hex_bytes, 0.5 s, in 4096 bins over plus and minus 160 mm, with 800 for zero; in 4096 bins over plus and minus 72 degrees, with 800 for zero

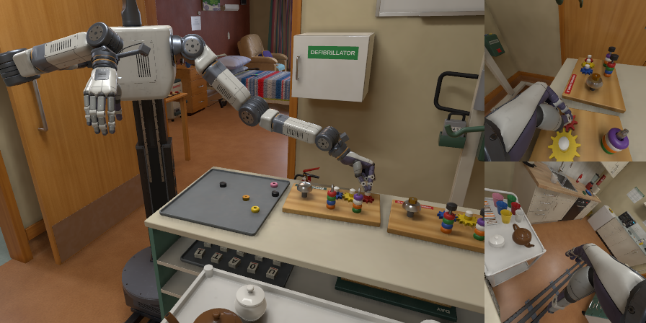R -336 251 876, 0 100 0, 12 0 -99, 96, tips 15 -12 123, 21 106 124, 4 106 125, -13 107 122, -28 104 102. L 430 568 1099, 13 82 -56, -98 4 -17, 0, tips 15 -38 125, 17 -49 125, 6 -43 71, -9 -40 63, -21 -39 57. Base. Camera 640, -1 39 92, 100 2 0

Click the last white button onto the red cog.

7CC7E27FB7FD8068000008008008008008008008008008008008008008008008007E780582E800800800FFF8087CB7F380B8247F58007FF8057F47F58067FE7F6812800800800
